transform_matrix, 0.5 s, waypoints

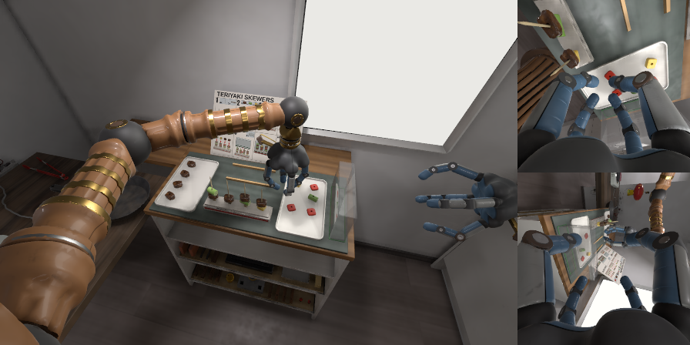R 562 -392 260, 12 94 -33, 73 14 67, 112, tips 0 -66 179, 66 0 179, 0 66 178, -66 0 178. L 677 -16 148, -1 0 -100, 97 25 -1, 33, tips 0 26 178, 26 0 178, 0 -26 178, -26 0 179. Base. Head 7 45. Camera 118 7 759, 70 9 -71, 12 -99 0
right matrix: -0.672 0.731 0.119 0.562 0.319 0.140 0.937 -0.392 0.668 0.668 -0.327 0.260; gripper: 0.112; thumb: 0.000 -0.066 0.179; index: 0.066 0.000 0.179; middle: 0.000 0.066 0.178; ring: -0.066 0.000 0.178
left matrix: -0.248 0.969 -0.007 0.677 0.969 0.248 -0.002 -0.016 -0.001 -0.008 -1.000 0.148; gripper: 0.033; thumb: 0.000 0.026 0.178; index: 0.026 0.000 0.178; middle: 0.000 -0.026 0.178; ring: -0.026 0.000 0.179
base: 0.000 0.000 0.000
head: 0.121 0.779

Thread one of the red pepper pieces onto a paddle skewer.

right thumb: 0.000 -0.065 0.179; index: 0.066 0.000 0.178
left matrix: -0.239 0.971 0.000 0.681 0.971 0.239 0.001 -0.055 0.001 0.001 -1.000 0.062; gripper: 0.034; thumb: 0.000 0.027 0.179; index: 0.027 0.000 0.178; middle: 0.000 -0.027 0.179; ring: -0.027 0.000 0.178
